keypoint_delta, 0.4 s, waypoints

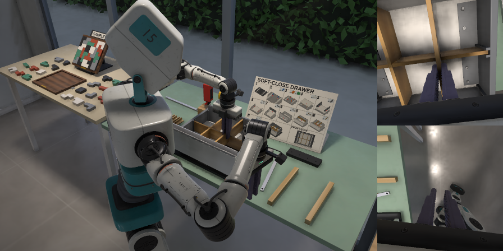R 182 813 791, -1 100 0, -76 0 -65, 18. L 144 905 1256, 0 100 1, 77 0 -64, 7. Base. Camera 1027, -2 56 83, 100 4 0

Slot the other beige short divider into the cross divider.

R500500500500500500500500500 L500504501494499503505499494 B500500500
